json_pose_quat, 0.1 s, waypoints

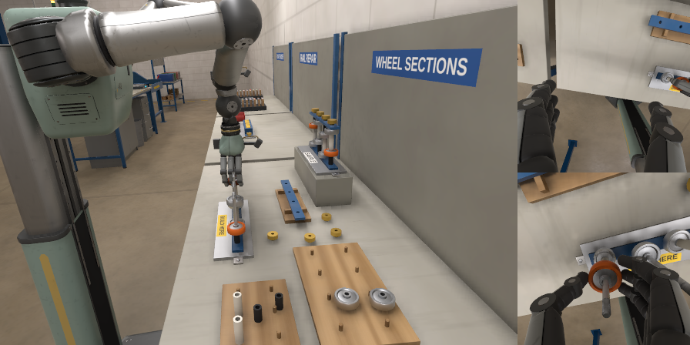R 409 57 112, 1 0 -100, -27 -96 0, 45, tips 0 -30 145, 23 28 146, 0 32 147, -23 28 146. L 425 331 301, 0 0 -100, 0 -100 0, 126, tips 0 76 145, 23 -74 147, 0 -74 147, -23 -74 147. Base. Camera 332 -915 488, 15 93 -35, 98 -17 -5
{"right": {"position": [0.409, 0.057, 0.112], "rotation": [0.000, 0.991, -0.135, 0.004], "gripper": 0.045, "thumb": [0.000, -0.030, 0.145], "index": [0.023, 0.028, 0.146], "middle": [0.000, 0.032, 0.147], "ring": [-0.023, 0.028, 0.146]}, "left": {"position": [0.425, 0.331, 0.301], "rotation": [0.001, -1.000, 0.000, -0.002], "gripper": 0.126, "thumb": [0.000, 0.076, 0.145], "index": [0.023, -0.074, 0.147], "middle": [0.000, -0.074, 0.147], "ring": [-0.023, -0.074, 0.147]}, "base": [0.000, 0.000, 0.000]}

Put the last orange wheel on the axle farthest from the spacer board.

{"right": {"position": [0.408, 0.057, 0.112], "rotation": [-0.001, 0.991, -0.136, 0.004], "thumb": [0.000, -0.031, 0.145], "middle": [0.000, 0.033, 0.147], "ring": [-0.023, 0.027, 0.146]}, "left": {"rotation": [0.000, -1.000, -0.001, 0.001]}, "base": [0.000, 0.000, 0.001]}
